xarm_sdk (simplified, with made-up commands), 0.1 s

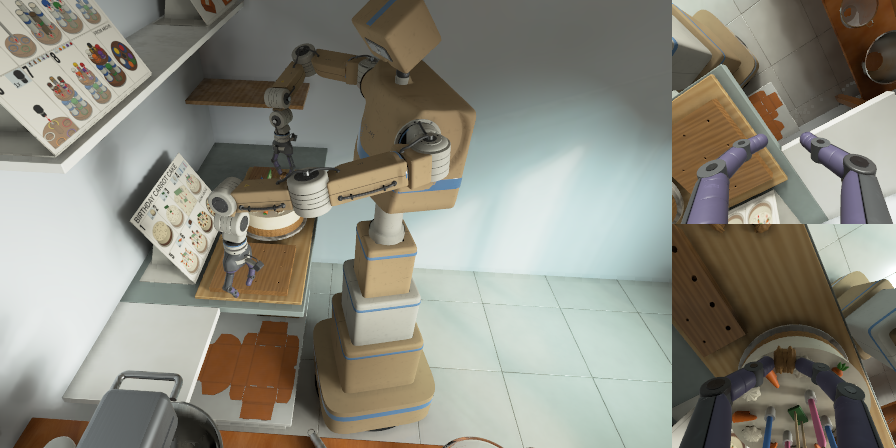R 335 -357 1004, 1 0 -100, -72 69 0, 22, tips 0 -18 146, 0 20 147. L 499 257 1019, 1 0 -100, 66 75 0, 34, tips 0 26 146, 0 -26 147. Base. Camera 405 1094 1893, -15 -77 -62, -98 17 3
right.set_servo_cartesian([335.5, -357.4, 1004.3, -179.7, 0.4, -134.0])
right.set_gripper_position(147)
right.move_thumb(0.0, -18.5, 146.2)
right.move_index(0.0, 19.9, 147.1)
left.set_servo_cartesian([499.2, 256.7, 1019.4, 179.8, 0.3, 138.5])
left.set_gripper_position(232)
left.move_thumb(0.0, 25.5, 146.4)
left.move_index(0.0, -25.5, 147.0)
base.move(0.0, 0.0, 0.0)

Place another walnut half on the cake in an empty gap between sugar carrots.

right.set_servo_cartesian([335.3, -322.7, 998.8, -179.9, -0.1, -135.0])
right.set_gripper_position(43)
right.move_thumb(0.0, -14.6, 145.2)
right.move_index(0.0, 14.6, 145.7)
left.set_servo_cartesian([500.3, 257.4, 1020.4, 179.7, 0.4, 138.5])
left.move_thumb(0.0, 25.4, 146.4)
left.move_index(0.0, -26.5, 147.0)
